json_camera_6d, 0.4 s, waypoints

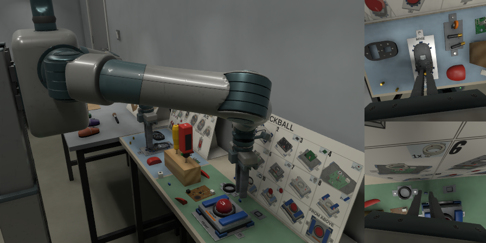R 202 241 1077, 3 93 36, 23 35 -91, 23. L -153 108 1464, 3 93 36, 45 31 -84, 8. Base. Camera 656, -3 -93 -36
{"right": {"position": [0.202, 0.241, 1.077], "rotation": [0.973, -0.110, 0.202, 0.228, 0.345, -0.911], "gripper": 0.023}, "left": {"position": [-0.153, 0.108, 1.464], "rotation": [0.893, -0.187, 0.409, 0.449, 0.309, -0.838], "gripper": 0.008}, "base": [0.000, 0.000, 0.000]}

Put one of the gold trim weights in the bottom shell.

{"right": {"position": [0.202, 0.241, 1.077], "rotation": [0.973, -0.110, 0.202, 0.228, 0.346, -0.910], "gripper": 0.023}, "left": {"position": [-0.153, 0.110, 1.465], "rotation": [0.898, -0.186, 0.400, 0.440, 0.311, -0.842], "gripper": 0.006}, "base": [0.000, 0.000, 0.000]}
